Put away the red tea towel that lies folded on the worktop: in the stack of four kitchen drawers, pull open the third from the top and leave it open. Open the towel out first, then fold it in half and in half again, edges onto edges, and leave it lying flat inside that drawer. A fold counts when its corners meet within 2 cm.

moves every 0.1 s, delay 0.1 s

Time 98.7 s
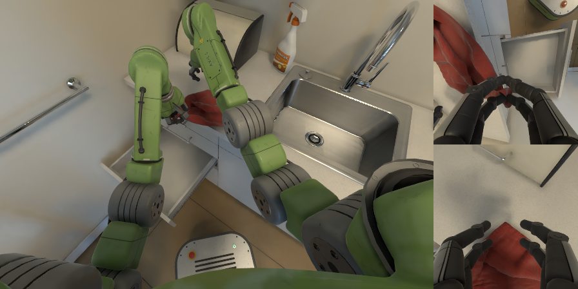C557 R486613404501591540600499500050t518467647i518533646m482533647r482467647e516582312 L462619352502596529430522433000t518503647i518495648m482494647r482508647e453604271

R500500499
hold
hold
hold
hold
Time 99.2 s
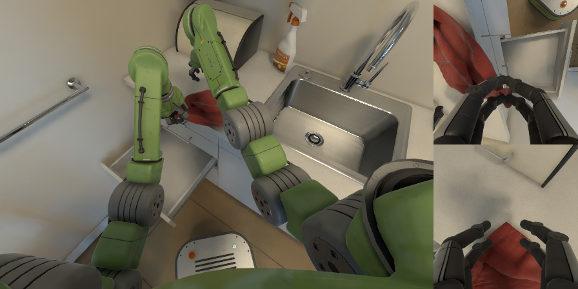C557 R486613404500591541600500500050t518467647i518533646m482533647r482467647e516583311 L462619352502596529430522433000t518503647i518495648m482494647r482508647e453604271

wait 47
R500504499
R500510499
R500520500
R500528501
R500532501
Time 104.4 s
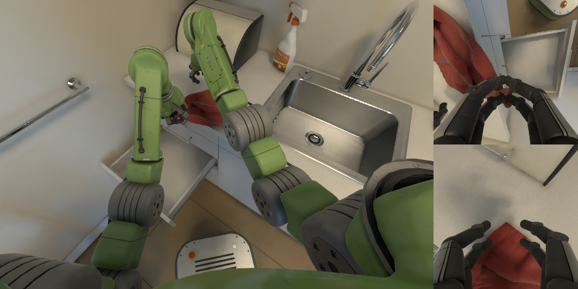C557 R486618404500591541600500500050t518467647i518533646m482533647r482467647e516585311 L462619352502596529430522433000t518503647i518495648m482494647r482508647e453604271

R500531500500500500500
R500524499
R500517499
R500512499
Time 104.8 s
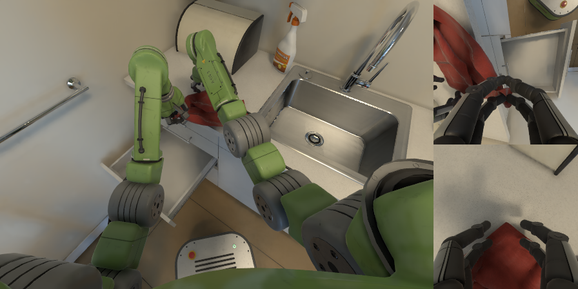C557 R486630405500591541600500500050t518467647i518533646m482533647r482467647e517591310 L462619352502596529430522433000t518503647i518495648m482494647r482508647e453604271

R500510499
R500505499
Rr500499500
hold
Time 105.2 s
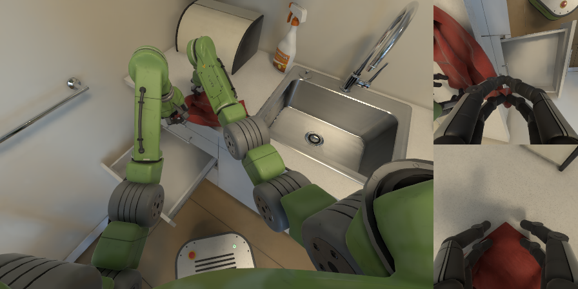C557 R486633405500591541600500501050t518467647i518533646m482533647r482468647e517593310 L462619352502596529430522433000t518503647i518495648m482494647r482508647e453604272

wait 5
Rm500499500r500499500
R500503499t500503500i500497500m500497500r500502500
Rt500505500i500495500m500495500r500504500
Rt500505500
Rt500505500i500495500m500495500r500504500
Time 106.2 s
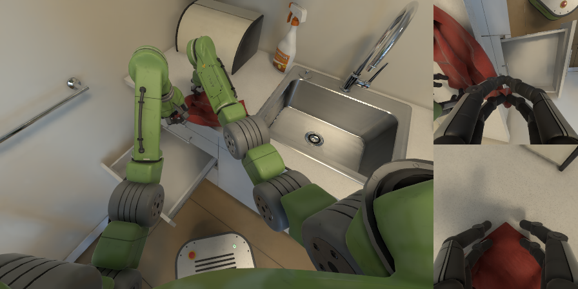C557 R486633405500591541600500500045t518470647i518531647m482532646r482468646e517593311 L462619352502596529430522433000t518503647i518495648m482494647r482508647e453604272

R501502498t500505500i500495500m500495500r500504500
Rt500505500i500495500m500495500r500504500
Rt500505500i500495500m500495500r500504500
Rt500505500i500495500m500495500r500504500
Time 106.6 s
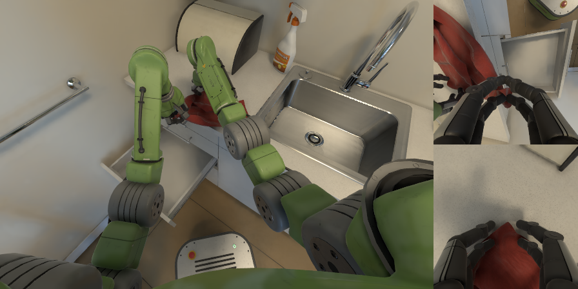C557 R486633405500591541600500501033t518476647i518525647m482528646r482472646e517593310 L462619352502596529430522433000t518503647i518495648m482494647r482508647e453604272

Rt500505500i500495500m500495500r500504500
Rt500505500i500495500m500495500
Rt500505500i500495500m500495500r500504501
Rt500505500i500495500m500495500r500504501
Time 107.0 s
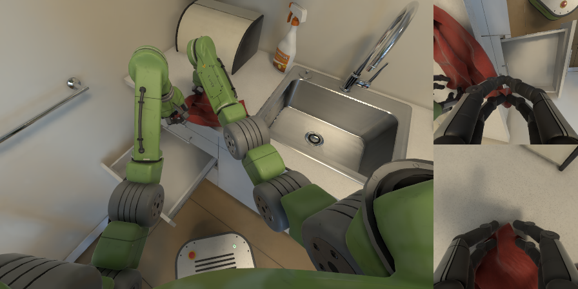C557 R486633405500591541600500501021t518482647i518520647m482524646r482475646e517593310 L462619352502596529430522433000t518503647i518495648m482494647r482508647e453604272

Rt500505500i500495500m500496500
Rt500505500i500495500m500496500r500505500
R501503499t500505500i500495500m500496500r500505500
Rt500505500i500495500m500496500r500505500
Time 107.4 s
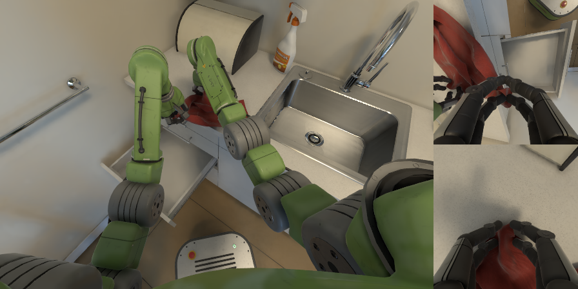C557 R486633405499591541600501501011t519488647i518515647m482519646r482478647e517593310 L462619352502596529430522433000t518503647i518495648m482494647r482508647e453604272

Rt500505500i500495500m500495500r500505500
Rt500505500i500495500r500504500
Rt500505500i500495500m500495500r500504500
Rt500505500i500494500m500495500r500504501
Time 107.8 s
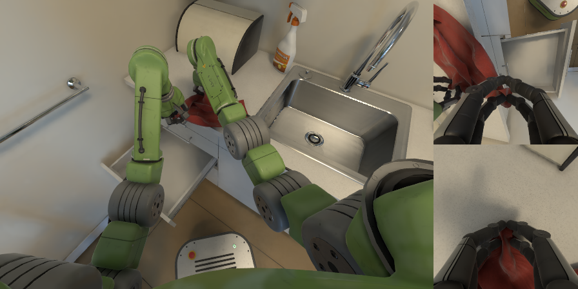C557 R486633405499591541600501500000t519494647i518509647m482514646r482484646e517593310 L462619352502596529430522433000t518503647i518495648m482494647r482508647e453604272

Rt500505499i500493499
Ri500492499m500495500r500504501
Rm500495500r500505500
Rm500495500r500505500
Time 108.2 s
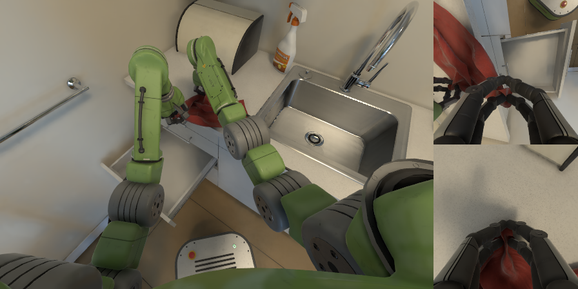C557 R486633405499591541600500501000t519496648i518508649m482510647r482487646e517593311 L462619352502596529430522433000t518503647i518495648m482494647r482508647e453604272

Rm500495500r500505500
Rm500494499r500505500
Rr500501500
Rt500504498i500493497m500495499r500502499
Rt500517491i500474485m500479488r500521489
Rt500528482i500459470m500464474r500537476
Rt500535474i500451458m500455462r500546464
Rr500545465
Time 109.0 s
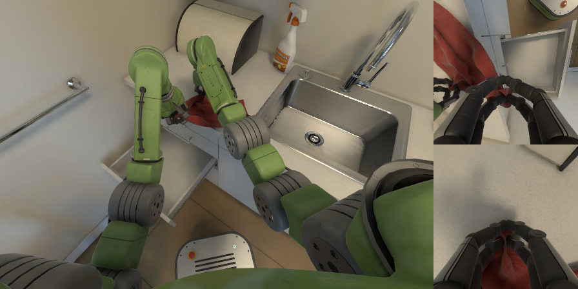C557 R486633405499591541600500501000t519497647i518506648m482506647r482490646e517593311 L462619352502596529430522433000t518503647i518495648m482494647r482508647e453604272

Rm500456463
hold
Rt500533476
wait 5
R501497498
R501491498
R501480499t500531478i500454463m500458467r500543469
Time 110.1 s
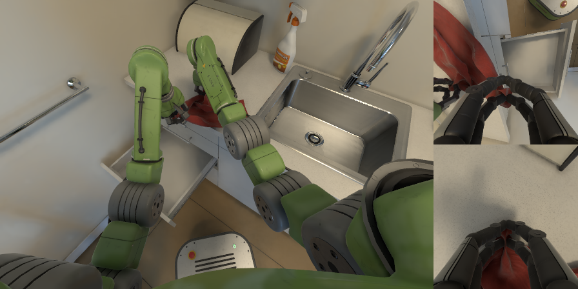C557 R486633405500591541600500500000t519497647i518506648m482506647r482490646e517593310 L462619352502596529430522433000t518503647i518495648m482494647r482508647e453604271

R503471499t500526483i500460472m500465475r500536477
R508466498t500520489i500468481m500472484r500528485
R513465498t500517491i500471484m500476487r500524488
R517465499t500519490i500469482m500474485r500527486
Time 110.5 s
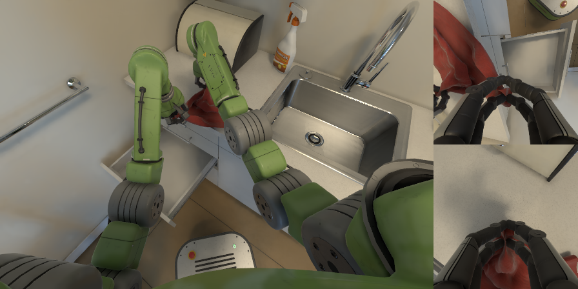C557 R487623405500591541600500501000t519497647i518506648m482506647r482490646e517588311 L462619352502596529430522433000t518503647i518495648m482494647r482508647e453604271

R519468499t500519490i500470483m500475486r500526487
R515476499t500518490i500471483m500476486r500525487
R510484499
R504492499
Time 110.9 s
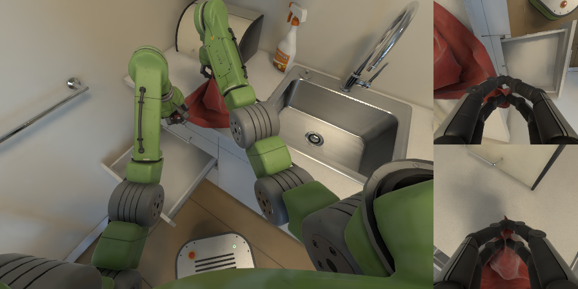C557 R494610405500591541600500501000t519496647i518506648m482506647r482490647e520583312 L462619352502596529430522433000t518503647i518495648m482494647r482508647e453604271

hold
R500499498
hold
hold
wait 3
